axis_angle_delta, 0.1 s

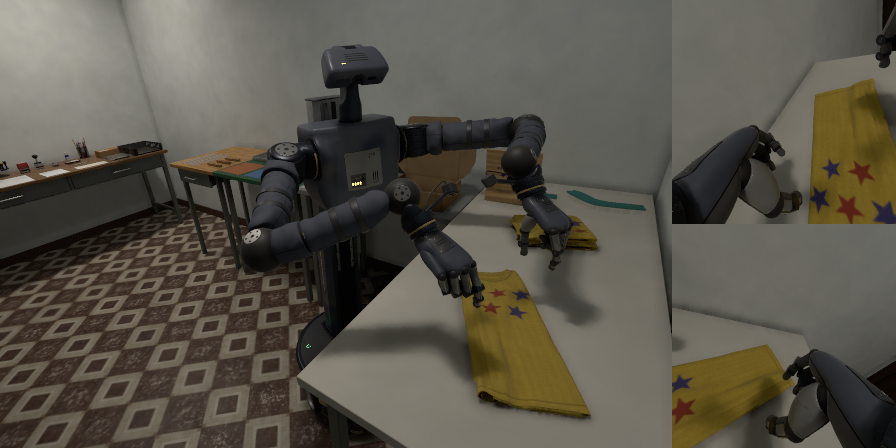R 598 -68 140, 10 22 -97, 100 -3 9, 36, tips 15 12 124, 15 82 125, 6 44 74, -10 40 66, -21 40 59. L 589 167 139, 1 -4 -100, -100 7 -1, 36, tips 15 -12 124, 15 -82 125, 6 -43 74, -10 -40 66, -21 -39 60. Base. Camera 990 -504 561, -83 38 -42, 44 89 -8

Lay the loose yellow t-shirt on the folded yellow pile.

right position: -1.2 1.5 -1.5; rotation: 0.44 -0.02 -0.90 6.7; gripper: 3.6; thumb: 0.0 0.0 0.0; index: 0.0 0.0 0.0; middle: 0.0 0.0 0.0; ring: 0.0 0.0 0.0; little: -0.1 0.0 0.0
left position: 1.4 -0.9 -1.4; rotation: -0.15 0.04 -0.99 7.1; gripper: 3.6; thumb: 0.0 0.0 0.0; index: 0.0 0.0 0.0; middle: 0.0 0.0 0.0; little: 0.1 0.0 0.0
base: 0.0 0.0 0.0
